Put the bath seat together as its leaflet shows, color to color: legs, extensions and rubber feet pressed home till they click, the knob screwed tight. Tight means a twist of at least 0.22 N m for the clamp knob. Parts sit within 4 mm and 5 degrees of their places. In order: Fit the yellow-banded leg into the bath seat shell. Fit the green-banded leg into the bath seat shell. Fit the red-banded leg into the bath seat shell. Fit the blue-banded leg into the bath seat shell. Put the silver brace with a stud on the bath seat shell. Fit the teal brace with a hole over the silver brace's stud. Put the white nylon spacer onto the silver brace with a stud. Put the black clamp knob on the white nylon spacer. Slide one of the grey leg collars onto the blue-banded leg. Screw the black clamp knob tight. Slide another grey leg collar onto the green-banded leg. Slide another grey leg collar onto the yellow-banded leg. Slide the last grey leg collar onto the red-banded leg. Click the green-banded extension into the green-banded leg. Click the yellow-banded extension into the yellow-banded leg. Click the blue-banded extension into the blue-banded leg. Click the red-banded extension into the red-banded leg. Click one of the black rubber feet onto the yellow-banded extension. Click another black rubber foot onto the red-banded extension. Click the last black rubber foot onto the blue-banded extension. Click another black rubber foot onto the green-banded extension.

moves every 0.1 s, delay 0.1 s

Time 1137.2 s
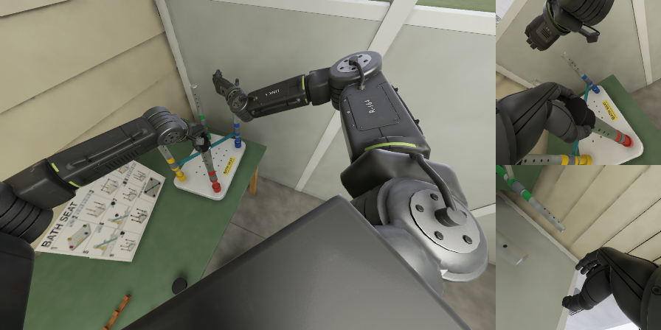C556 R488585410519500598402500519052t512507604i517571606m503572606r490572602l477573592e564548338 L466610348504600501480502402032t512483604i520439605m504438605r491464547l482465543e409563268

hold
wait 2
Lt502480495i499510498m501511497
Lt501500500i500501500m500501500
L500496498t500501500i500499500m500499500
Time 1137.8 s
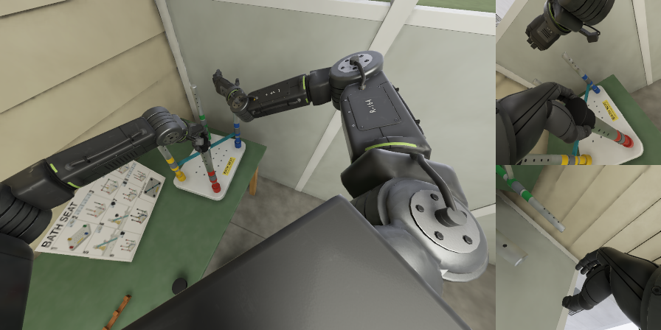C556 R488585410519500598402500519052t512507604i517571606m503572606r490572602l477573592e564548338 L466610348504600501480502402034t512485604i520438605m504437605r491464547l482465543e409563268

Lt500501500i500498500m499498500
Lt499500500i500498500m500498500
Lt500501500i500498500m500498500
Lt500508500i500491500m500492500r500501503l500501503
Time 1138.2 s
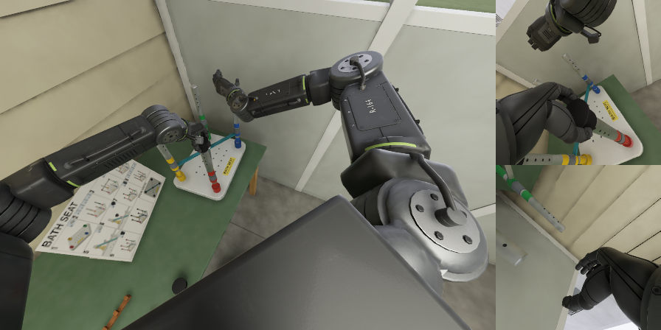C556 R488585410519500598402500519052t512507604i517571606m503572606r490572602l477573592e564548338 L466609349504600501480502402040t512487604i520435605m504434605r491464547l482465543e409562268

Lt500515500i500486500m501487500
Lt500514500i500487500m501487500r500502506l500502505
Lt500508500m501492500r500500503
Lr500500503l500500502
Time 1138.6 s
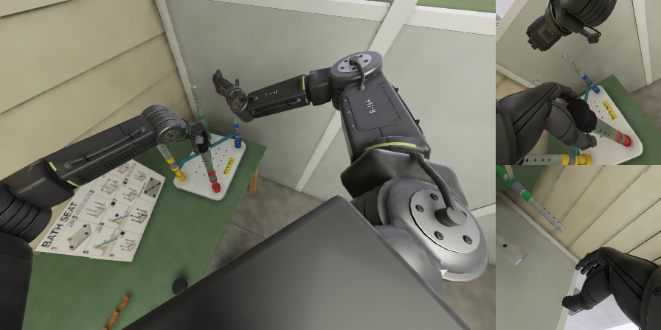C556 R488585410519500598402500519052t512507604i517571606m503572606r490572602l477573592e564548338 L466609349504600501480501402067t512501604i520421605m505421606r491466552l482467548e409562268

Lr500500502l501500501
R494495499499500501500 L500495499l501500501e500494501
R485487501496499503500 L500487499
R471477504492498505500 L500477499r500500501l500500501
R459468506489497507500 L499469498l500500501
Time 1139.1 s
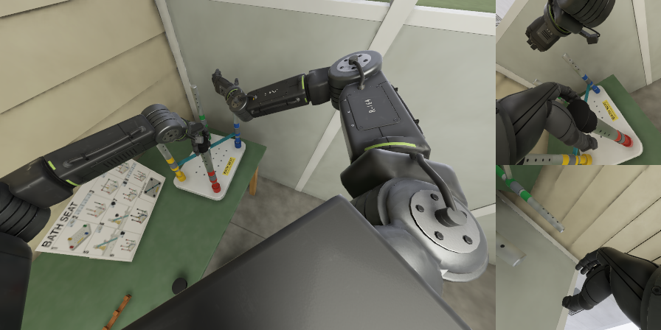C556 R485583410519502598402499519052t512507604i517571606m503572606r490572602l477573592e562546338 L466607349504600501480501402068t512501604i520421605m505420606r492466554l482467549e409560269

R454464506488497507500 L499467498
R458466505489497507500 L499469498r500501501
R468475503491498505500 L500476498
R482484501 L500485498
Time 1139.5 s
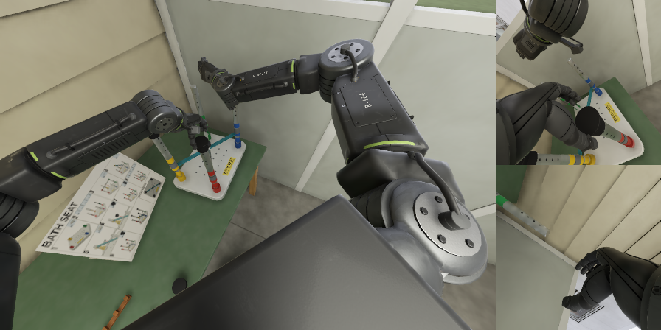C556 R473574413515515598402494517052t512507604i517571606m503572606r490572602l477573592e554541339 L466598349504600501480501402068t512501604i520420605m505420606r492466555l482467550e409556269

R492492499497499502500
hold
hold
hold
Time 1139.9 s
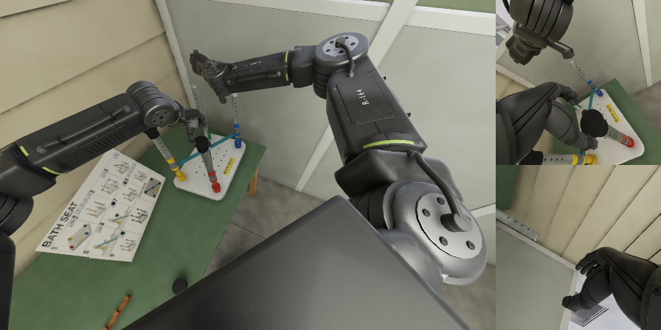C556 R469572413514520597402492516052t512507604i517571606m503572606r490572602l477573592e552540339 L466596348504600501480501402068t512501604i520420605m505420606r492467555l482467550e408555269

B500501501
B497506505
B492516513
B485528523
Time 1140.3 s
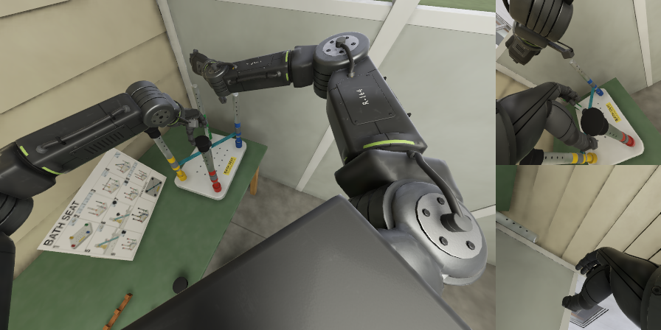C556 R469572412514520597402492516052t512507604i517571606m503572606r490572602l477573592e552540338 L465596348503600500480501402068t512501604i520420605m505420606r492467555l482467550e408555269

B479540532
B474549539
B471554545
R500499498 B469557548
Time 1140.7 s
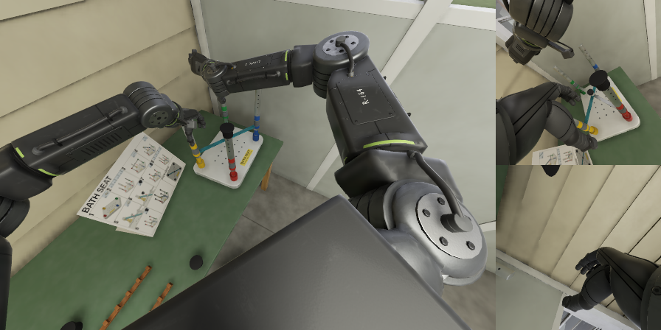C556 R469571412514519597402492515052t512507604i517571606m503572606r490572602l477573592e552540339 L465595348504600501480502402068t512501604i520420605m505420606r492467555l482467550e408555268

B468558548
B469556546
B472551543
B477544537
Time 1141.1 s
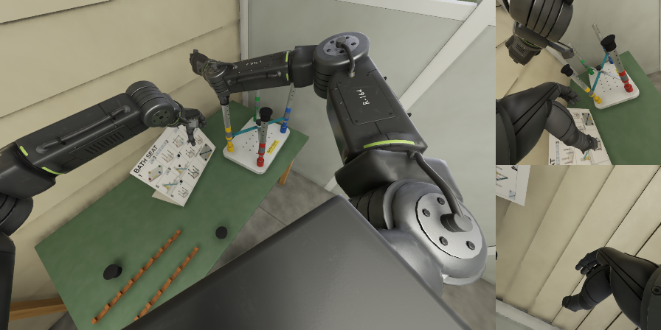C556 R469571413514519597402492516052t512507604i517571606m503572606r490572602l477573592e553540339 L466595349504600501480502402068t512501604i520420605m505420606r492467555l482467550e409555269

B482535529
B488524520
B494512510
hold
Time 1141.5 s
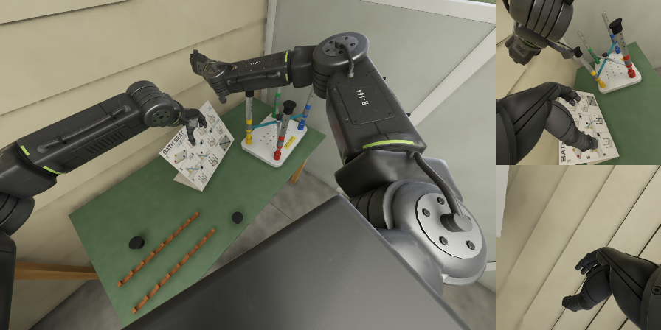C555 R470571414514519597402493516052t512507604i517571606m503572606r490572602l477573592e554541341 L466595349504600501480502402068t512501604i520420605m505420606r492467555l482467550e410555271

hold
hold
hold
hold
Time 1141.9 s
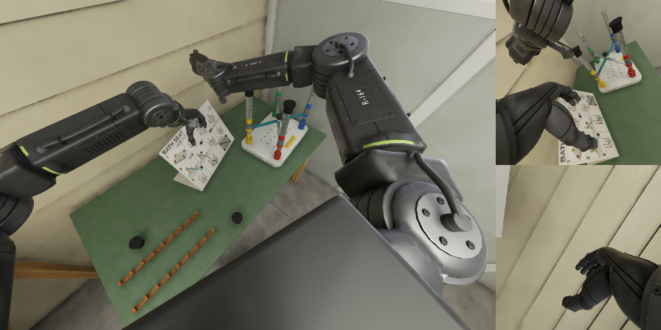C556 R469572413514520597402492516052t512507604i517571606m503572606r490572602l477573592e552540339 L466596348504600501480501402068t512501604i520420605m505420606r492467555l482467550e408555268

hold
hold
hold
hold
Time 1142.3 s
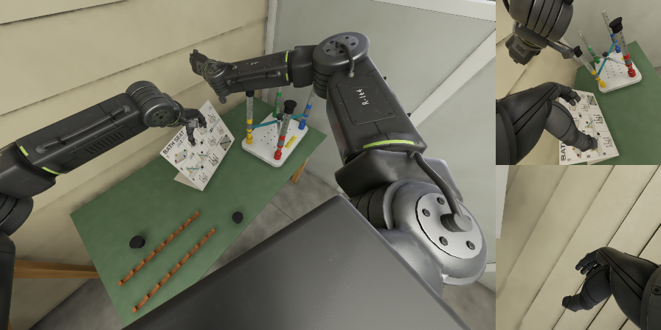C556 R469572413514520597402492516052t512507604i517571606m503572606r490572602l477573592e552540339 L466596349504600501480501402068t512501604i520420605m505420606r492467555l482467550e408555269

hold
hold
hold
Rt501499500i501502500
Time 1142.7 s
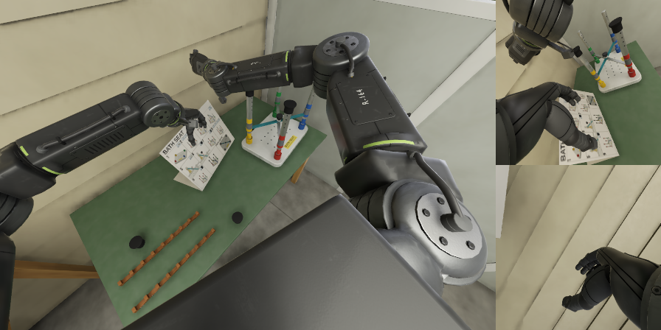C556 R469572413514520597402492516052t512507604i517571606m503572606r490572602l477573592e552540339 L466596348504600501480501402068t512501604i520420605m505420606r492467555l482467550e408555269

Rt501494501i501507501m501504500r500490498l501496501
Rt500488500i502512500m501511500r500472486l503478498
Rt500485499i502512500m502515500r501463465l506461482
Rt500488498i502511498m502514499r502474459l505466465
Rr501489471l502482463
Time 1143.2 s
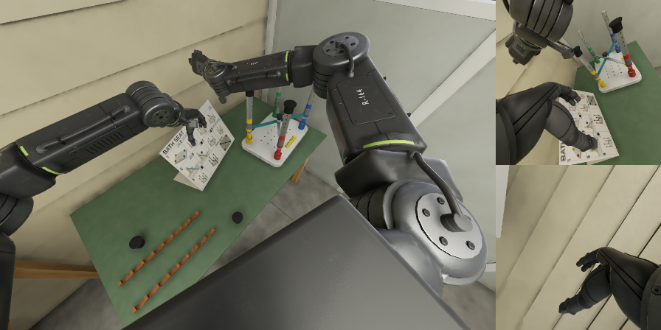C556 R469572413514520597402492516078t512494604i520584606m504584606r491537579l481541583e552540339 L466596348504600501480501402068t512501604i520420605m505420606r492467555l482467550e408555269

Ri500503499l500498478
Rm500501500l500501490
R500500498t500505501i500499500m500498500r500501496 L499499499
R499509496498499500500t500509501i500493501m500494500 L488501499501499500500
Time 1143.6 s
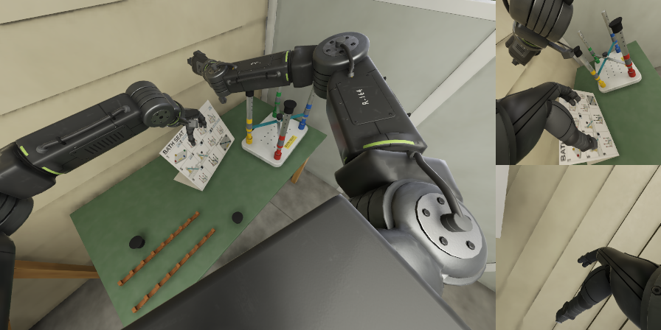C556 R469572413514520597402492516081t513491603i520589604m505589605r491533558l482533551e552540339 L466596348504600501480501402068t512501604i520420605m505420606r492467555l482467550e408555269

R499521492495498501500i500492501l500500499 L474503500501498501500
R498538486491497501500i500493500m500495500 L455505501502497501500
R498552481487497502500t500503500i500499500m500499500 L440507502502497502500
R498561476484496502500t500501500i500499500m500496500e500522501 L431508502502497502500
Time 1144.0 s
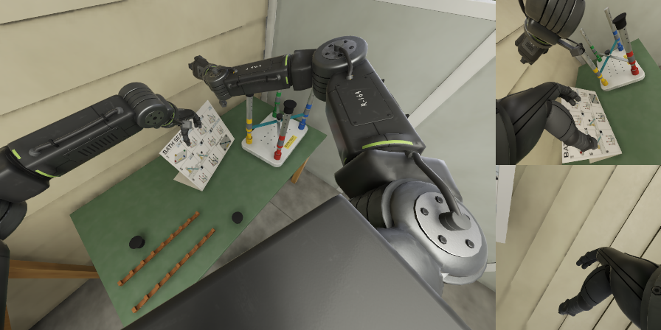C556 R468581410511527596401492514070t513499604i520580605m505583605r491534555l482533550e553544339 L455597349503600502482503402068t512501604i520420605m505420606r492467555l482467550e404556265

R500566473483496502500e502523500 L427509502502497502500
R502566469482496502500e502523500 L426509503502496502500
R504566467482497502500e504526499 L426509503503496502500
R505564464481497503500e503525499 L433508503503496502500
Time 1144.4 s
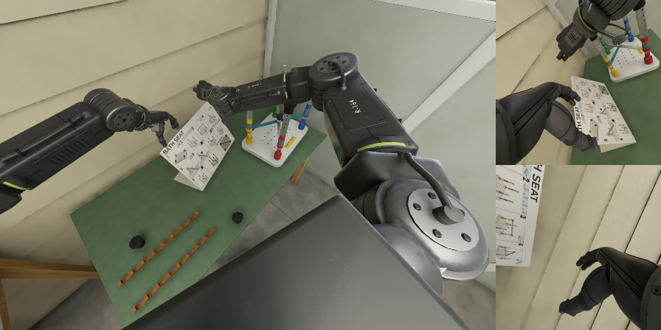C556 R469600403507542590401492511068t513499604i520580605m505580605r491534555l482533550e554552339 L435600350501600504485504401068t512501604i520420605m505420606r492467555l482467550e398558257

R506562462481497503500 L443506502502497503500
R507560460481497503500 L461504500502497502500
R508559458481498502500
R510558456481499502500
